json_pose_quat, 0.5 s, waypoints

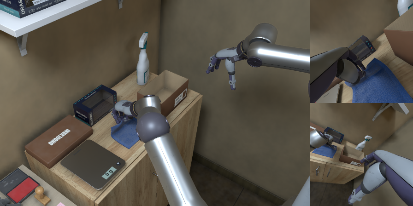R 505 -145 339, 0 0 -100, 99 11 0, 106, tips 16 -12 136, 28 115 137, 6 116 138, -18 116 134. L 730 172 53, 20 10 -97, -88 -41 -22, 0, tips 18 -48 134, 24 -64 138, 5 -61 138, -12 -57 134. Camera -213 522 1007, 67 -36 -65, -45 -89 3
{"right": {"position": [0.505, -0.145, 0.339], "rotation": [0.000, -0.669, -0.743, 0.000], "gripper": 0.106, "thumb": [0.016, -0.012, 0.136], "index": [0.028, 0.115, 0.137], "middle": [0.006, 0.116, 0.138], "ring": [-0.018, 0.116, 0.134]}, "left": {"position": [0.730, 0.172, 0.053], "rotation": [0.096, -0.839, 0.533, -0.059], "gripper": 0.000, "thumb": [0.018, -0.048, 0.134], "index": [0.024, -0.064, 0.138], "middle": [0.005, -0.061, 0.138], "ring": [-0.012, -0.057, 0.134]}}

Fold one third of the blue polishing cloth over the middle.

{"left": {"position": [0.728, 0.171, 0.053], "rotation": [0.097, -0.839, 0.531, -0.061], "thumb": [0.022, -0.077, 0.118], "index": [0.022, -0.041, 0.127], "middle": [0.005, -0.050, 0.132], "ring": [-0.012, -0.058, 0.134]}}
